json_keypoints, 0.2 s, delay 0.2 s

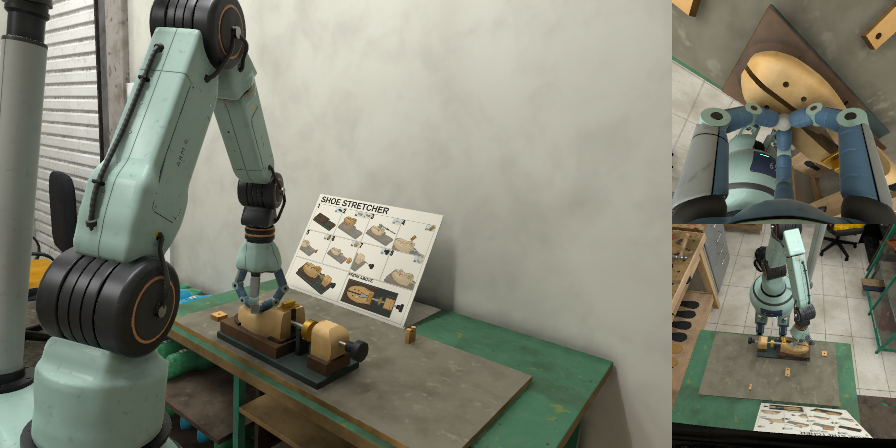R 347 169 88, 0 0 -100, 18 -98 0, 13, tips 0 -15 132, 13 8 132, -12 7 132. Base. Camera -269 -555 465, 75 64 -20, 66 -75 5
{"arm": {"points": [346.9, 168.4, 208.3, 344.2, 185.0, 88.3, 350.1, 152.5, 88.2], "thumb": [0.0, -15.1, 132.2], "index": [12.6, 7.6, 132.1], "middle": [-11.8, 7.0, 131.8]}, "base": [0.0, 0.0, 0.000]}

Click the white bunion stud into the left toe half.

{"arm": {"points": [346.9, 168.1, 195.8, 345.3, 178.3, 75.8, 348.9, 158.6, 75.8], "thumb": [0.0, 0.9, 121.2], "index": [-7.4, -4.4, 115.1], "middle": [7.2, -4.0, 114.8]}, "base": [0.1, 0.1, 0.000]}
